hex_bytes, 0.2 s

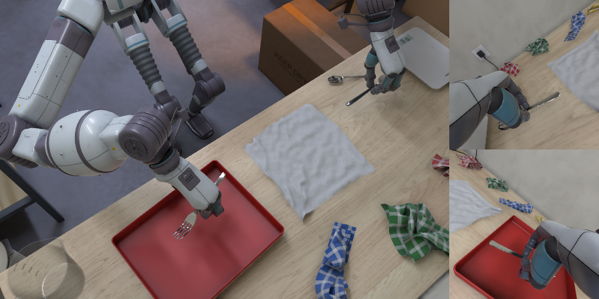R -56 870 350, 0 100 0, 74 0 -67, 0, tips 24 46 133, 28 67 135, 9 55 81. L 426 872 714, 0 100 0, -57 1 82, 1, tips 21 -46 153, 29 -68 154, 6 -67 154. Base. Camera 1790, 0 87 50, 100 0 0

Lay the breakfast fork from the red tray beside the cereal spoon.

800800800800800800FFF8008008008008008008008008008587EE7FB7FD8018DCFFF800800800800800800800800800800800800
